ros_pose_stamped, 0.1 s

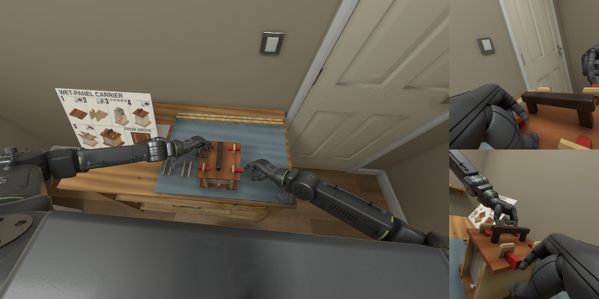R 357 -65 154, 0 57 -82, 76 53 37, 12, tips 12 22 105, 13 57 106, 5 37 62, -9 34 55, -18 33 50. L 432 100 162, 0 -57 -82, -77 52 -36, 11, tips 13 -23 103, 12 -57 106, 5 -36 62, -8 -34 55, -18 -33 50. Base. Head 5 60. Camera 116 5 741, 50 4 -87, 9 -100 0
right_pose: {position: {x: 0.3566, y: -0.0651, z: 0.1539}, orientation: {x: -0.400, y: -0.866, z: -0.273, w: 0.128}}
right_gripper: {position: 0.0122}
right_thumb: {thumb_x: 0.0123, thumb_y: 0.0222, thumb_z: 0.1047}
right_index: {index_x: 0.0127, index_y: 0.0574, index_z: 0.1058}
right_middle: {middle_x: 0.0052, middle_y: 0.0365, middle_z: 0.0624}
right_ring: {ring_x: -0.0085, ring_y: 0.0339, ring_z: 0.0553}
right_little: {little_x: -0.0176, little_y: 0.0329, little_z: 0.0495}
left_pose: {position: {x: 0.4316, y: 0.0998, z: 0.1617}, orientation: {x: 0.407, y: -0.863, z: 0.272, w: 0.128}}
left_gripper: {position: 0.0114}
left_thumb: {thumb_x: 0.0133, thumb_y: -0.0229, thumb_z: 0.1033}
left_index: {index_x: 0.0123, index_y: -0.0573, index_z: 0.1058}
left_middle: {middle_x: 0.0053, middle_y: -0.0365, middle_z: 0.0622}
left_ring: {ring_x: -0.0080, ring_y: -0.0335, ring_z: 0.0554}
left_little: {little_x: -0.0179, little_y: -0.0326, little_z: 0.0498}
base: {forward: 0.0000, left: 0.0000, turn_left: 0.000}
head: {pan: 0.088, tilt: 1.046}

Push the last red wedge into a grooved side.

right_pose: {position: {x: 0.3566, y: -0.0531, z: 0.1524}, orientation: {x: -0.400, y: -0.866, z: -0.272, w: 0.129}}
right_gripper: {position: 0.0123}
right_thumb: {thumb_x: 0.0119, thumb_y: 0.0218, thumb_z: 0.1044}
right_index: {index_x: 0.0127, index_y: 0.0570, index_z: 0.1057}
right_middle: {middle_x: 0.0052, middle_y: 0.0365, middle_z: 0.0626}
right_ring: {ring_x: -0.0086, ring_y: 0.0339, ring_z: 0.0554}
right_little: {little_x: -0.0181, little_y: 0.0332, little_z: 0.0492}
left_pose: {position: {x: 0.4313, y: 0.0998, z: 0.1551}, orientation: {x: 0.407, y: -0.862, z: 0.272, w: 0.128}}
left_gripper: {position: 0.0261}
left_thumb: {thumb_x: 0.0069, thumb_y: -0.0086, thumb_z: 0.1044}
left_index: {index_x: 0.0123, index_y: -0.0578, index_z: 0.1058}
left_middle: {middle_x: 0.0052, middle_y: -0.0367, middle_z: 0.0624}
left_ring: {ring_x: -0.0081, ring_y: -0.0334, ring_z: 0.0554}
left_little: {little_x: -0.0173, little_y: -0.0325, little_z: 0.0492}
base: {forward: 0.0001, left: 0.0000, turn_left: 0.000}
